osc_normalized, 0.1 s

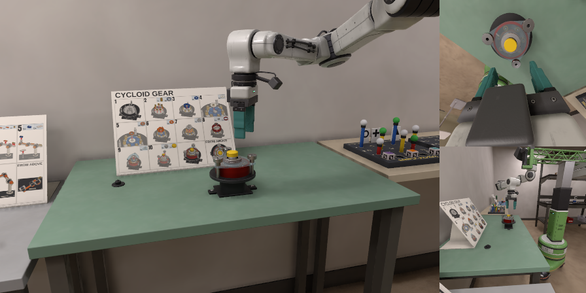R 567 287 184, 0 0 -100, 82 -58 0, 70. Base. Camera -262 557 389, 93 -22 -28, -24 -97 -1

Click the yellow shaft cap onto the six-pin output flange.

done
